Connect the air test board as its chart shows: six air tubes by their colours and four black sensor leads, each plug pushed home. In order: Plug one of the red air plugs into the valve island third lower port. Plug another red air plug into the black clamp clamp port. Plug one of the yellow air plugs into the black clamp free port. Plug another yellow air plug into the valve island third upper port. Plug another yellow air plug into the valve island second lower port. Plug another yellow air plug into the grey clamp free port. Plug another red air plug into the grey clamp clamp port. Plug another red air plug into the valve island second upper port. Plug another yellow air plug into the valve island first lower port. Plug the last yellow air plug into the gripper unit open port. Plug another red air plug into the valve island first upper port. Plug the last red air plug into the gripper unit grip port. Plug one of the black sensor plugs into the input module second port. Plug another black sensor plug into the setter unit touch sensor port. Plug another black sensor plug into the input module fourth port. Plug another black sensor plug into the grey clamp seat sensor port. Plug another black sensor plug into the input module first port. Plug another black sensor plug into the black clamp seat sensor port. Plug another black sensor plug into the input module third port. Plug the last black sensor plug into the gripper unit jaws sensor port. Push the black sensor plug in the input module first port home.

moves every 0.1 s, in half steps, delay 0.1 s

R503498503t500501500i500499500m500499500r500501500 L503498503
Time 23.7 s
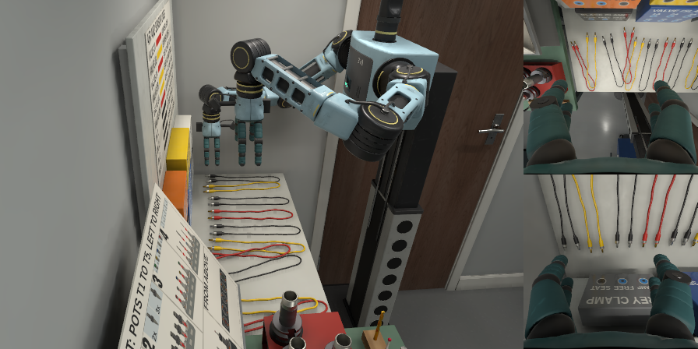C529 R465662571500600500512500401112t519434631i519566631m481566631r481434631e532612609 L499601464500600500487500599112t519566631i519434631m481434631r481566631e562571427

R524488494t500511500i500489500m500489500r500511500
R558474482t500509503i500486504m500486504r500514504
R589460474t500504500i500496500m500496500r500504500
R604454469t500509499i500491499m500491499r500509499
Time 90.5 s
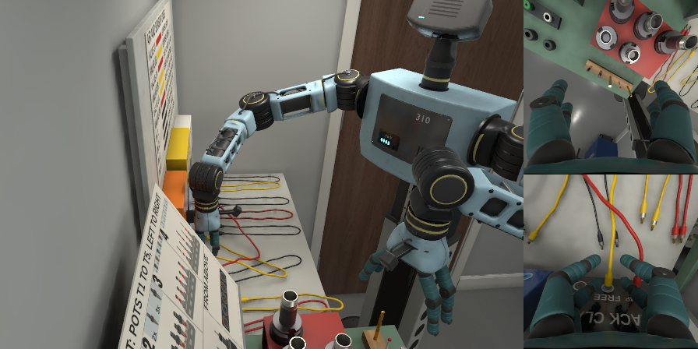C529 R478671456499600500520500402025t519479631i519521631m481521631r481479631e505598527 L567615363500600500440500580112t519566631i519434631m481434631r481566631e639585362

R597464598500536497500e510476616
R573476623501548496500
R548488640501558496500
R527500648500564494500
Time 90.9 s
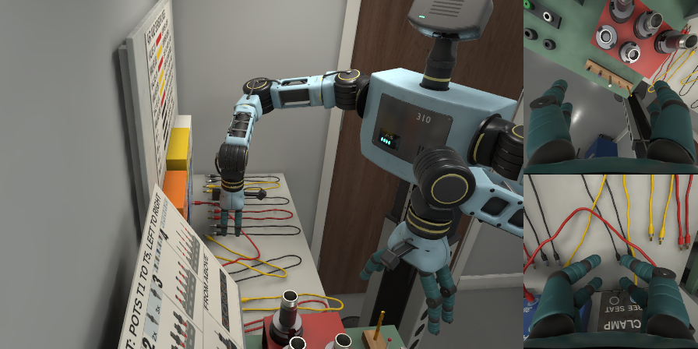C529 R491666475499600499495499400025t519479631i519520631m481521631r481479631e508594549 L567615364500600500440500580112t519566631i519434631m481434631r481566631e639585362

R516514649500564494500
R503540633501558496500
R494568609503550497500
R488594574501538498500
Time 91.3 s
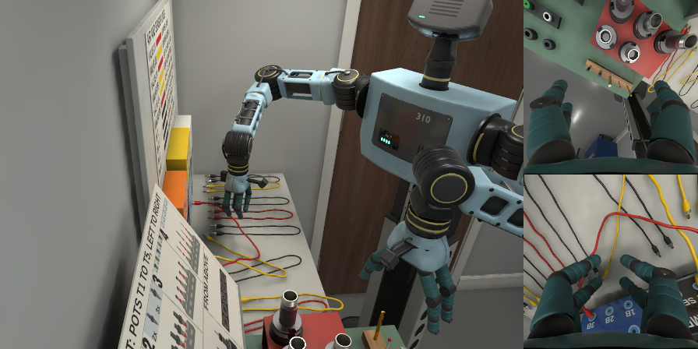C529 R492672498501600499461499408025t519479631i519520631m481521631r481479631e517590566 L567615364500600500440500580112t519566631i519434631m481434631r481566631e639585362

R480606547501528498500
R462600525500518500500
R443584511500510500500
R423558499
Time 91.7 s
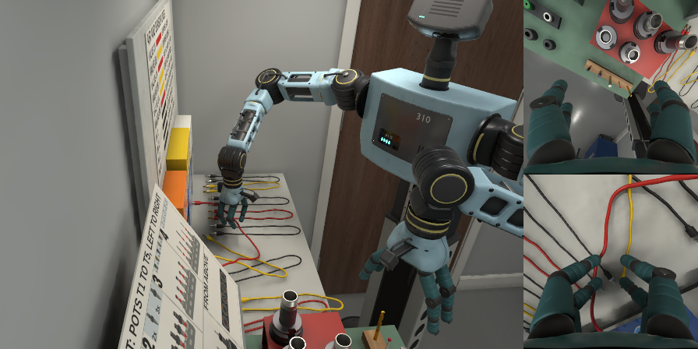C529 R486689504502600499449500414025t519479631i519520631m481521631r481479631e516595563 L567615364500600500440500580112t519566631i519434631m481434631r481566631e639585362

R416536493
R437516493e480514459
R467504495
hold
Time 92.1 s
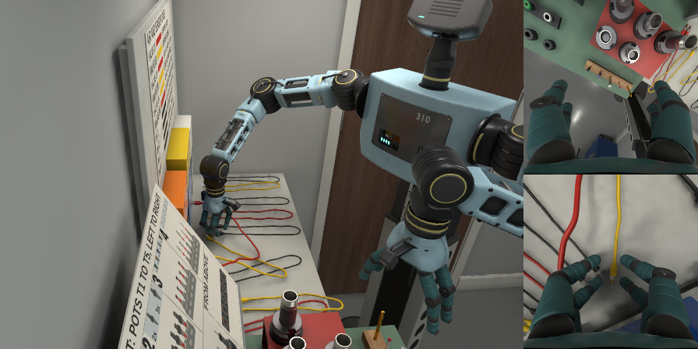C529 R475694503503600499448501414025t519479631i519520631m481521631r481479631e513599557 L567615364500600500440500580112t519566631i519434631m481434631r481566631e639585362

hold
hold
hold
R497522495500506500500
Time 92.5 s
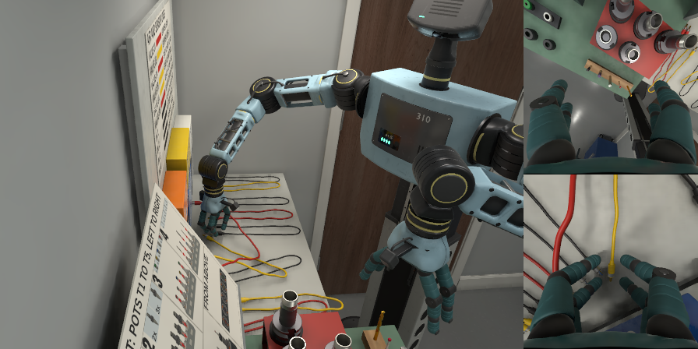C529 R475694503502600499448500414025t519479631i519520631m481521631r481479631e512598556 L567615364500600500440500580112t519566631i519434631m481434631r481566631e639585362

R494542489500510500500
R495552488500510500500
R495548490500508503500
R500542494
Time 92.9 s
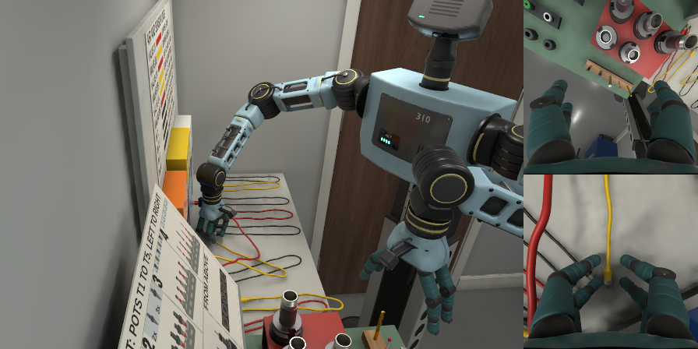C529 R473701501502600499444501417025t519479631i519520631m481521631r481479631e512601552 L567615364500600500440500580112t519566631i519434631m481434631r481566631e639585362

R501534498t500505500i500496500m500495500r500505500
R505522504
R505510504i500496500m500495500r500505500
Rt500505500i500496500m500495500r500505500
